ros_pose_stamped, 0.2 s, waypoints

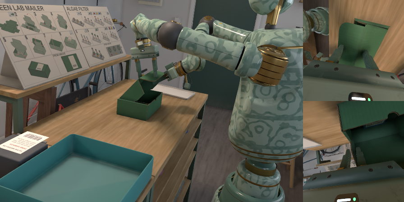R 527 -95 962, 81 2 -58, -1 100 1, 18. L 529 27 1016, -25 0 -97, 97 0 -25, 60. Base. Camera 128 1212 1321, 28 -90 -32, -94 -33 11
right_pose: {position: {x: 0.5267, y: -0.0946, z: 0.9617}, orientation: {x: -0.003, y: 0.890, z: 0.008, w: 0.456}}
right_gripper: {position: 0.0180}
left_pose: {position: {x: 0.5291, y: 0.0265, z: 1.0161}, orientation: {x: -0.703, y: -0.701, z: 0.089, w: 0.087}}
left_gripper: {position: 0.0604}
base: {forward: 0.0000, left: 0.0000, turn_left: 0.000}

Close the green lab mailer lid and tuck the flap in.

right_pose: {position: {x: 0.5257, y: -0.0949, z: 0.9628}, orientation: {x: -0.004, y: 0.889, z: 0.007, w: 0.457}}
left_pose: {position: {x: 0.5287, y: 0.0264, z: 1.0155}, orientation: {x: -0.702, y: -0.701, z: 0.089, w: 0.087}}
left_gripper: {position: 0.0602}
base: {forward: -0.0002, left: -0.0001, turn_left: 0.000}
